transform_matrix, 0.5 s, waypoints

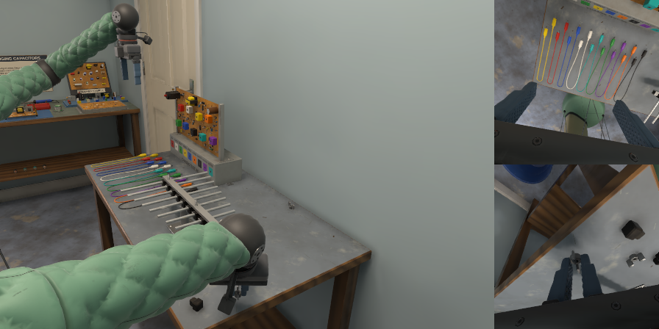R 774 -244 47, 7 43 -90, -99 16 0, 14. L 492 535 368, 0 0 -100, 47 -88 0, 110. Camera 674 -833 577, 17 91 -38, 98 -17 3
right matrix: -0.140 -0.988 0.072 0.774 -0.887 0.157 0.433 -0.244 -0.439 -0.003 -0.898 0.047; gripper: 0.014
left matrix: 0.885 0.466 -0.002 0.492 0.466 -0.885 0.003 0.535 0.000 -0.004 -1.000 0.368; gripper: 0.110

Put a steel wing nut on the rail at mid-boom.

right matrix: -0.139 -0.988 0.062 0.739 -0.889 0.152 0.432 -0.207 -0.436 0.005 -0.900 0.147; gripper: 0.000
left matrix: 0.885 0.466 -0.001 0.491 0.466 -0.885 0.003 0.536 0.000 -0.003 -1.000 0.369
